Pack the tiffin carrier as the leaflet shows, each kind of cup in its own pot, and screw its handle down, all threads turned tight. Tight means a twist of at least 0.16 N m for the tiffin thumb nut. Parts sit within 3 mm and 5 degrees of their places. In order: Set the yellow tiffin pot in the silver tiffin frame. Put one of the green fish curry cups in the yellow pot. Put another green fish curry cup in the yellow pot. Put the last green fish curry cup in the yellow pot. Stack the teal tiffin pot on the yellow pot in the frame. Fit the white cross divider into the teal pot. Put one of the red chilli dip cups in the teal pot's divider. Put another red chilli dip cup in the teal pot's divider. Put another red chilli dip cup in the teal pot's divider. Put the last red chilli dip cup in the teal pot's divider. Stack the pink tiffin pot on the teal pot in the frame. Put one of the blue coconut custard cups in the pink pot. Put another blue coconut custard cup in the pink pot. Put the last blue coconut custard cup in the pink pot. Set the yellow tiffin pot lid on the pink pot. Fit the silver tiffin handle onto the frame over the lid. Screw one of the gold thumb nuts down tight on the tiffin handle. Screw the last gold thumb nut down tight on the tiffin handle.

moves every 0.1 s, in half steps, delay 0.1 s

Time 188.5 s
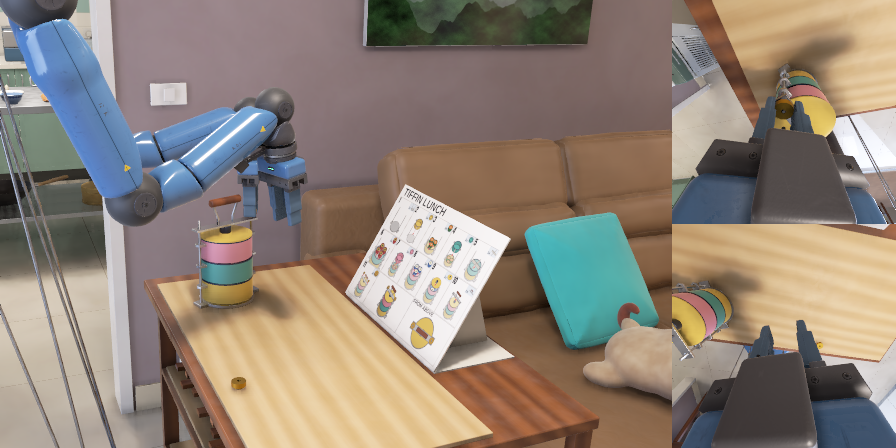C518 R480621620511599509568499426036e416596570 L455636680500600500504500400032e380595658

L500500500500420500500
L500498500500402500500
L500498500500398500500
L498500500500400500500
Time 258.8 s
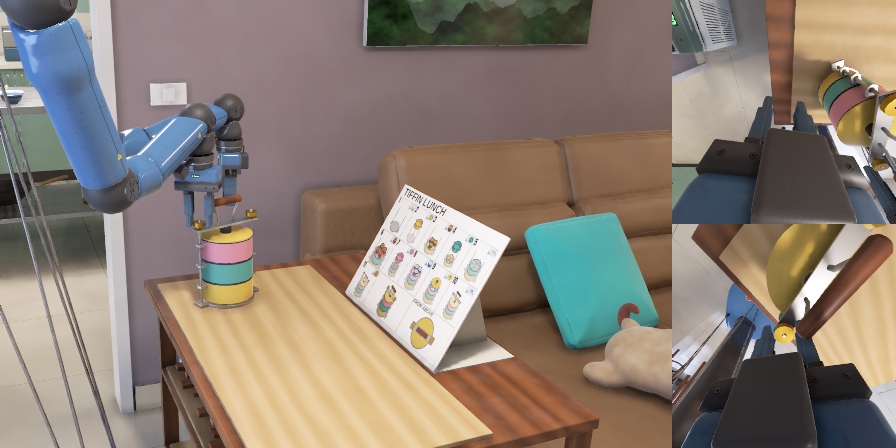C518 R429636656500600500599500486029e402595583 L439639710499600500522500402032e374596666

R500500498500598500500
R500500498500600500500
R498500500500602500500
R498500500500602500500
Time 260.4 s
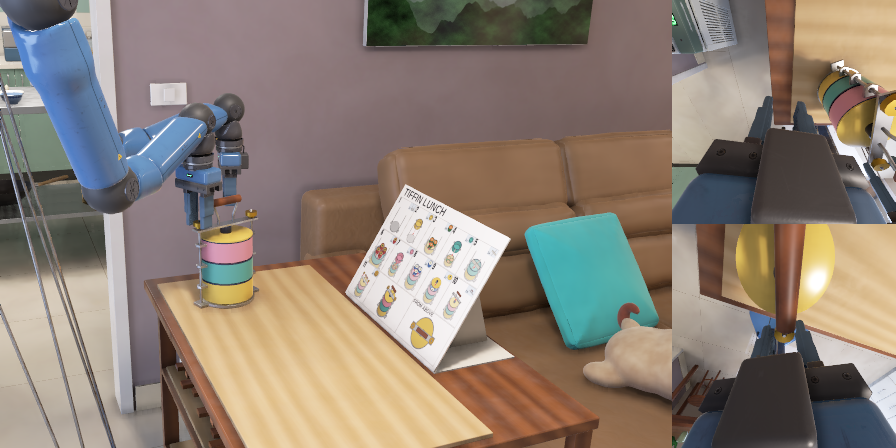C518 R429636656500600500594500467032e402595583 L439639710499600500522500402032e374596666

R500498500500442500500
R500500500500488500500
R500500498500540500500
R500500498500580500500
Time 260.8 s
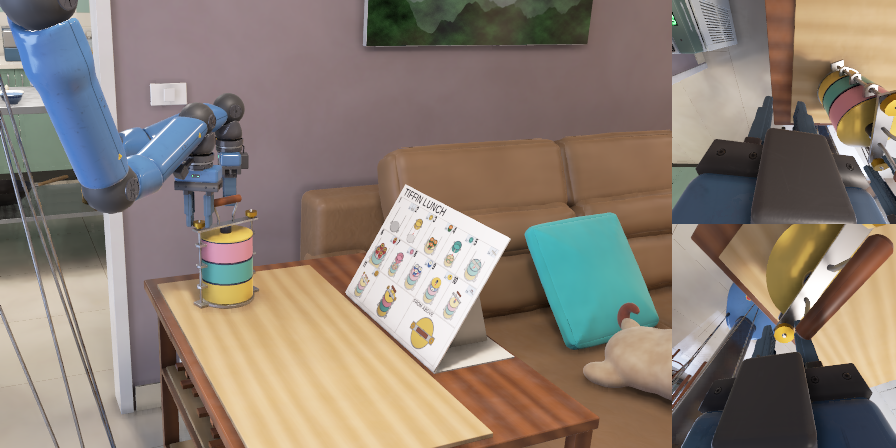C518 R429636656500600500598500479027e402595583 L439639710499600500522500402032e374596666

R500500498500598500500
R500500498500602500500
R498500500500602500500
R498500500500602500500
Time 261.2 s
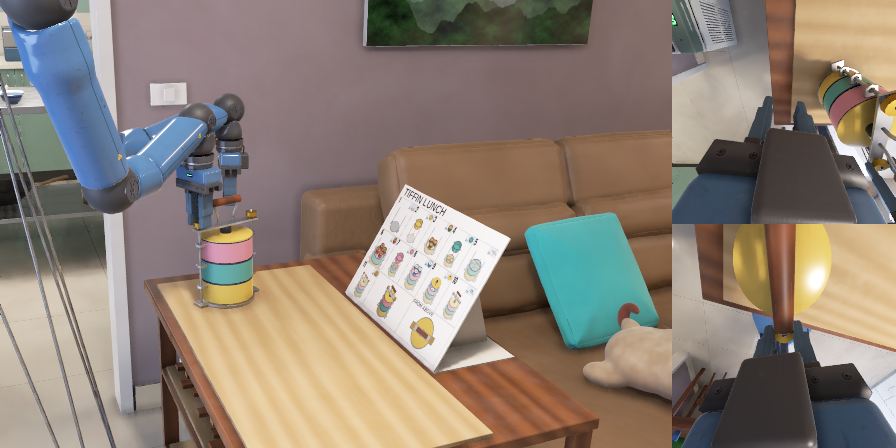C518 R429636656500600500565500424027e402595583 L439639711499600500522500402032e374596666

R498500500500602500500
R498500500500594500510
R498500500500558500505
R498500500500512500500
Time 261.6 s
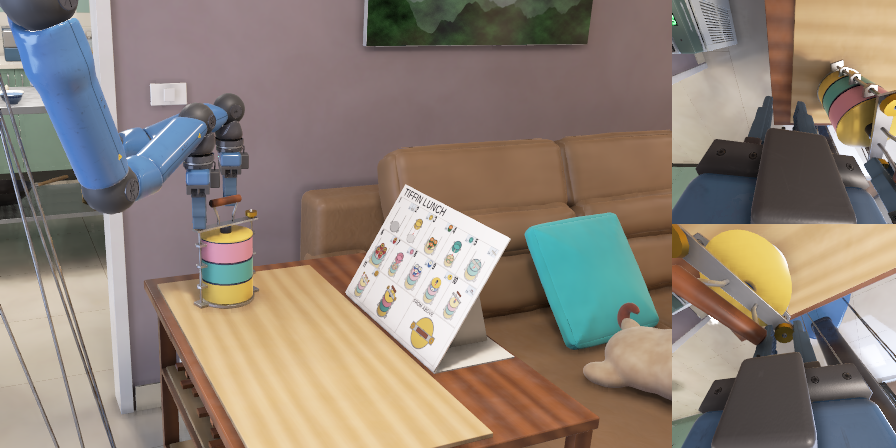C518 R429636656500600500500500400027e402595583 L439639710499600500522500402032e374596666

R498500500500460500500
R498500500500418500500
R500498500500400500500
R500498500500398500500
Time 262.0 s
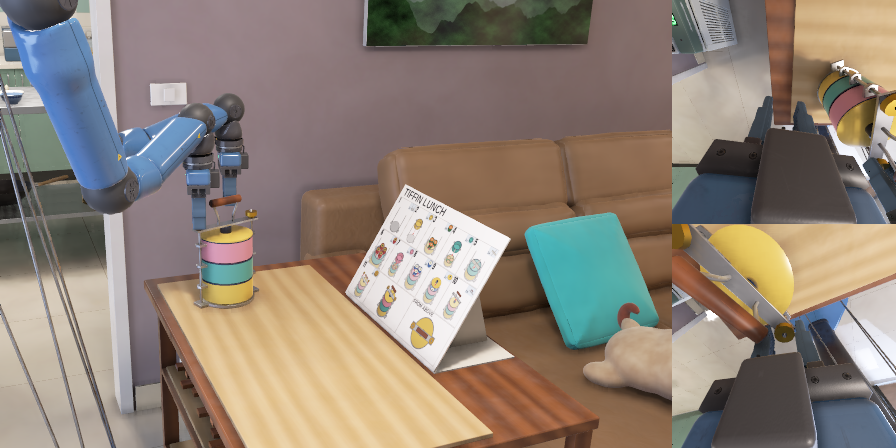C518 R429636656500600500537500407032e402595583 L439639710499600500522500402032e374596666

R502498500500400500500
R500500500500400500500
R500500500500398500500
R500500500500404500487
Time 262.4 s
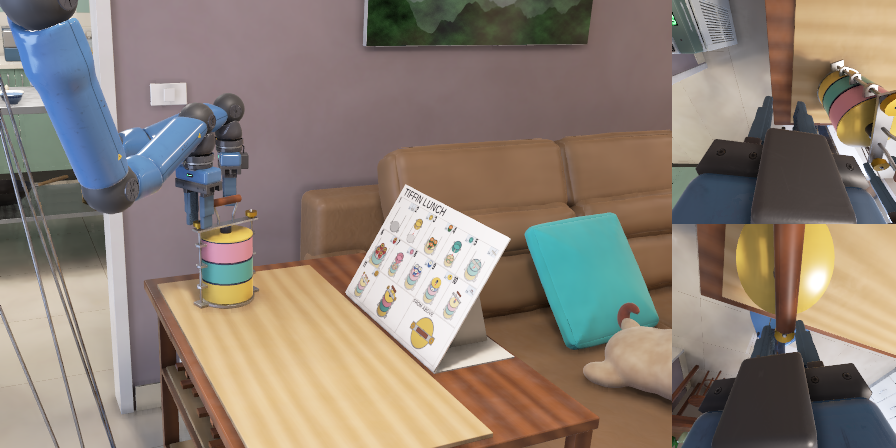C518 R429636656500600500595500468032e402595583 L439639710499600500522500402032e374596666

R500500500500442500500
R500500498500488500500
R500498498500540500500
R500498498500582500500
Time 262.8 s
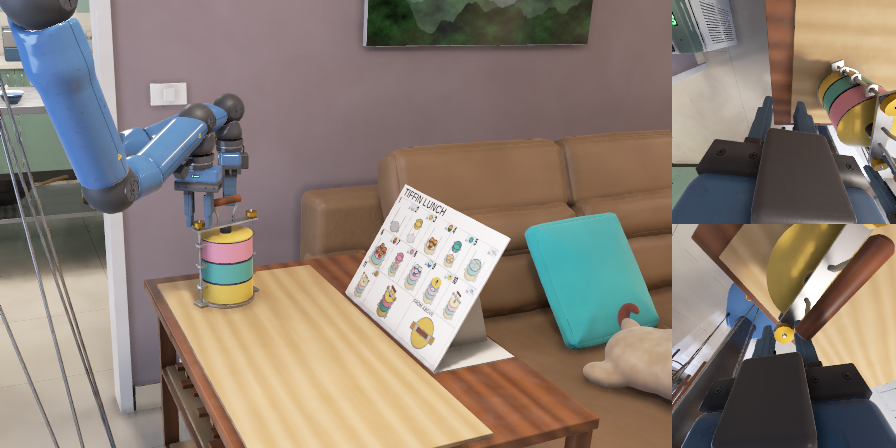C518 R429636656500600500599500487027e402595583 L439639711499600500522500402032e374596666

R500498500500598500500
R500500500500602500500
R500500500500602500500
R500498500498600500500
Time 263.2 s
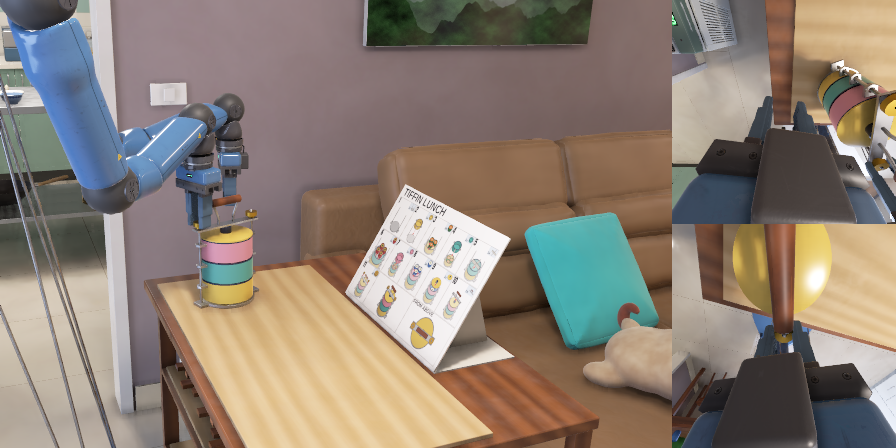C518 R429636656500600500557500418026e402595583 L439639710499600500522500402032e374596666

R500498500498600500500
R500498500500594500510
R500498500500558500507
R500498500500514500500
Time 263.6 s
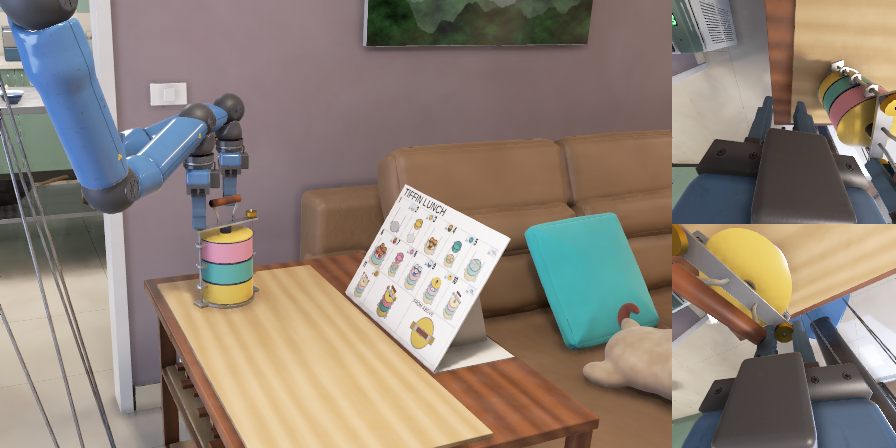C518 R429636656500600500500500400026e402595583 L439639710499600500522500402032e374596666

R500498500500460500500
R500498500500418500500
R500500500500402500500
R500500500500400500500
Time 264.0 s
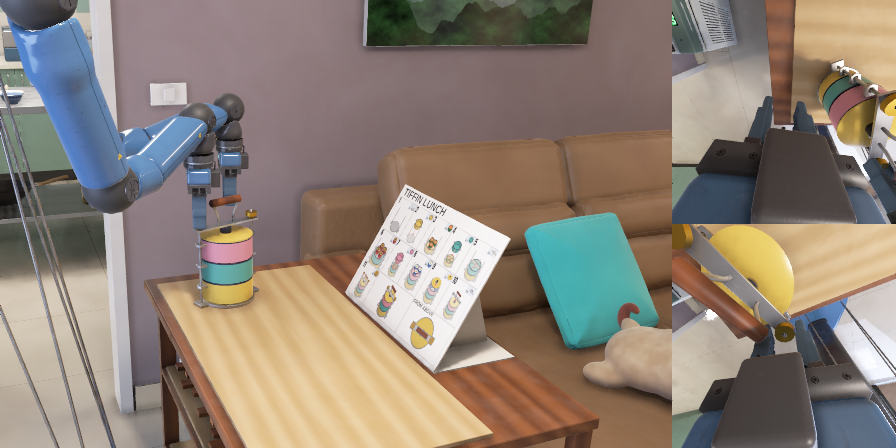C518 R429636656500600500545500411033e402595583 L439639710499600500522500402032e374596666

R498500500500398500500
R498500498500398500500
R500500498500400500500
R500500500500406500500
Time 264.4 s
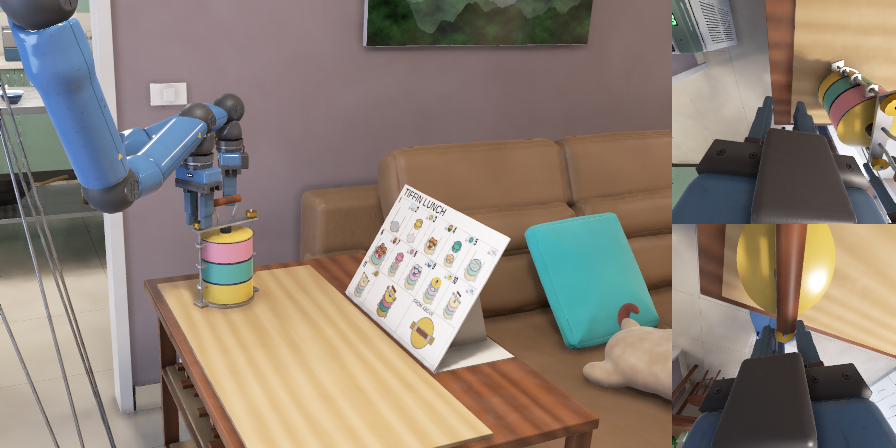C518 R429636656500600500591500459033e402595583 L439639710499600500522500402032e374596666

R500500500500442500500
R500500500500480500500
hold
hold
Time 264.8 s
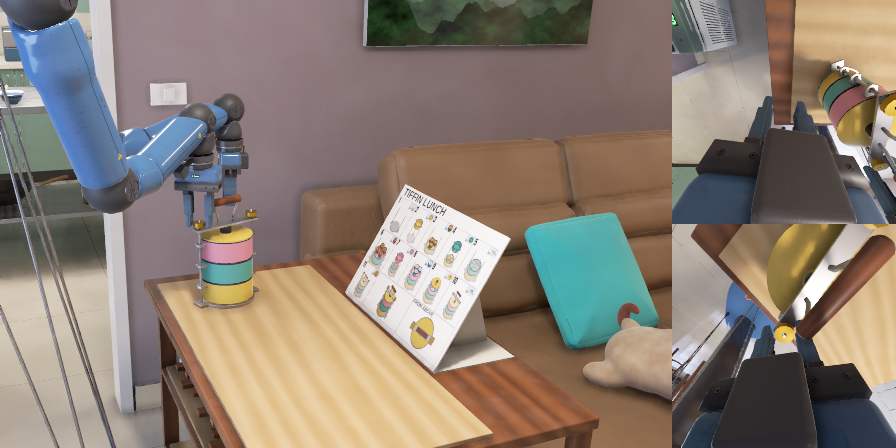C518 R429636656500600500600500493033e402595583 L439639710499600500522500402032e374596666

R500498500502500500486
R500498498502506500500
R500500498500542500500
R500500500500580500500
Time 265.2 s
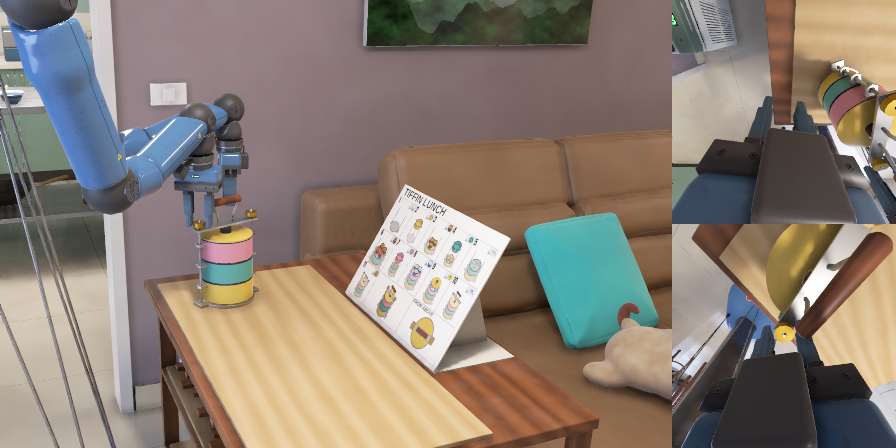C518 R429636656500600500596500472028e402595583 L439639710499600500522500402032e374596666

R500500500500598500500
R500500500500602500500
R500500500500602500500
R500500500500600500500
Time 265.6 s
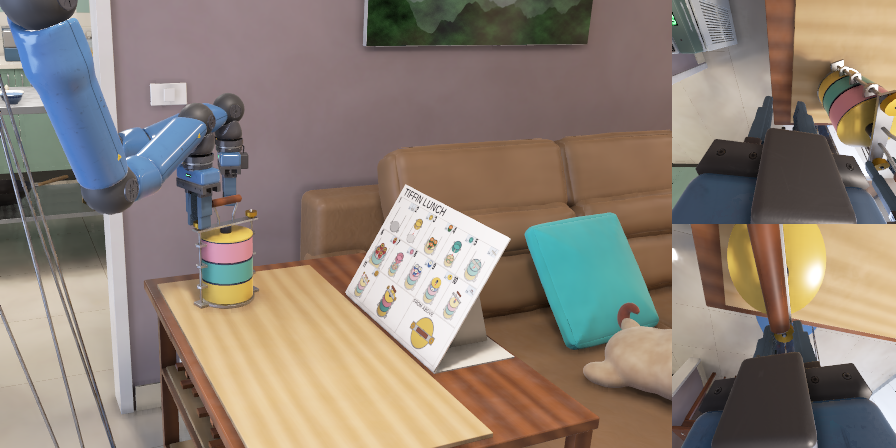C518 R429636656500600500558500418027e402595583 L439639710499600500522500402032e374596666

R500500500500600500500
R500498500500594500510
R500498500500560500505
R500498500500514500500
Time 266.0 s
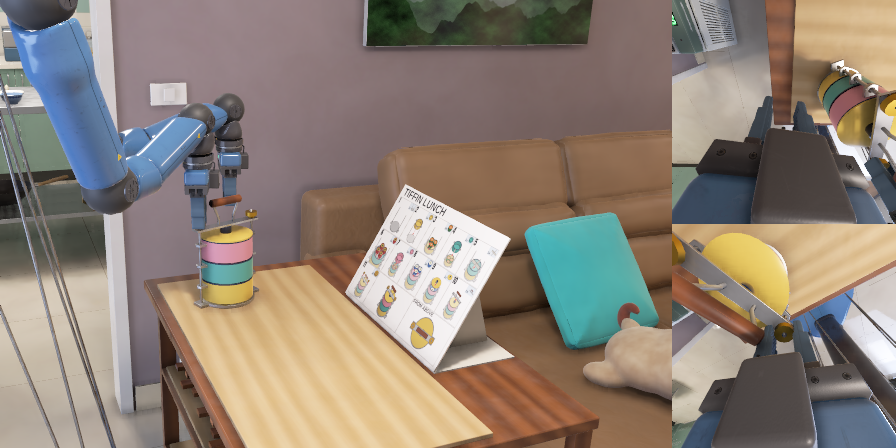C518 R429636656500600500498500400037e402595583 L439639711499600500522500402032e374596666

R500500500500460500500
R500500500500418500500
R500500500500400500500
R500500500500398500500
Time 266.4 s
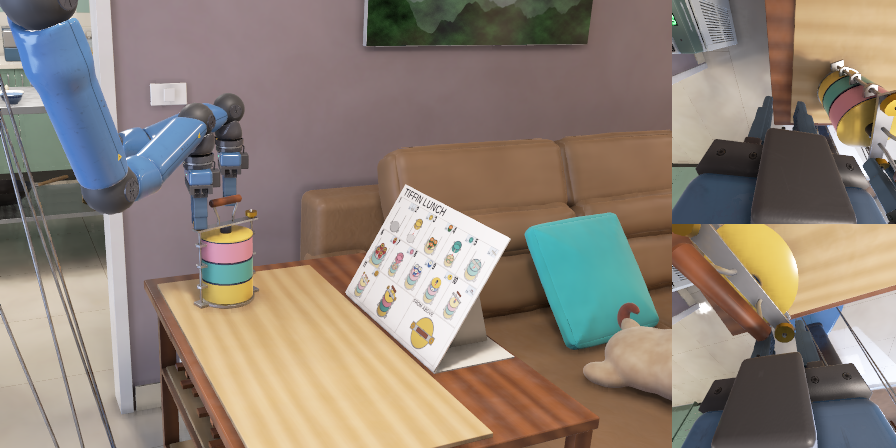C518 R429636656500600500546500411032e402595583 L439639710499600500522500402032e374596666

R500500500500400500500
R500498498500400500500
R500498498500398500500
R498500500500404498487
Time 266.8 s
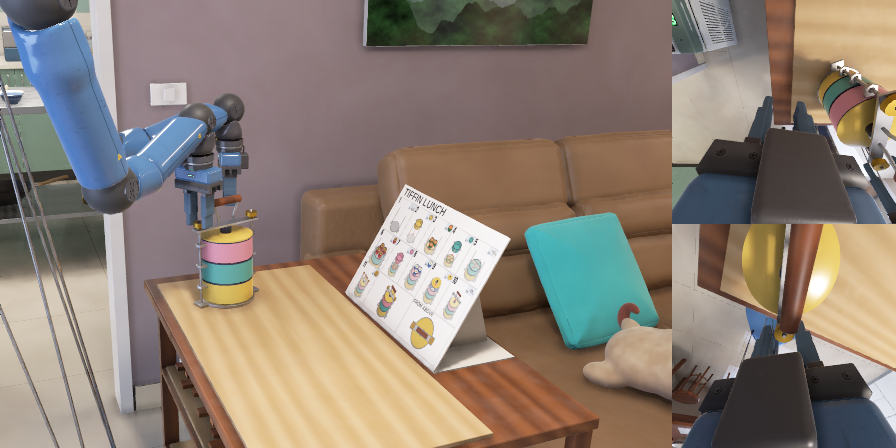C518 R429636656500600500597500477032e402595583 L439639710499600500522500402032e374596666

R498500500500442498500
R500500500500488500500
R500500500500540500500
R500500500500582500500
